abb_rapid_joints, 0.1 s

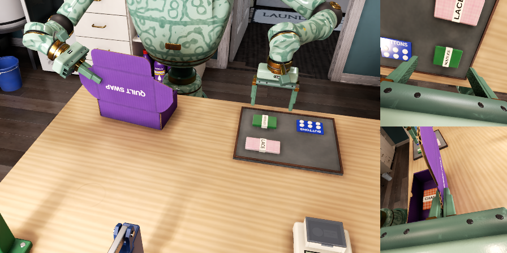R joints 34 35 -20 97 122 -95 -24, 483 -147 1033, 9 86 -51, 99 -14 -6, 2. L joints 41 63 -39 109 110 -119 72, 415 371 969, 1 0 -100, -5 -100 0, 101. Torso joints 388. Base. Camera 1326 295 1588, -76 -15 -63, -20 98 1
T_ROB_R: MoveAbsJ [33.7,34.6,-19.9,97.2,122.1,-94.6,-23.6], vmax, fine, tool0;
T_ROB_R: g_MoveTo 2.4;
T_ROB_L: MoveAbsJ [40.7,62.9,-39.1,109.2,109.8,-119.3,72.0], vmax, fine, tool0;
T_ROB_L: g_MoveTo 101.3;
Set_torso [387.5];
Set_base [0.0,0.0,0.0];

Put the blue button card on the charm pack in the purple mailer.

T_ROB_R: MoveAbsJ [33.8,34.6,-20.0,97.2,122.0,-94.7,-23.5], vmax, fine, tool0;
T_ROB_R: g_MoveTo 0.1;
T_ROB_L: MoveAbsJ [36.4,67.5,-34.9,104.8,108.9,-115.1,62.8], vmax, fine, tool0;
Set_base [0.2,0.0,0.0];
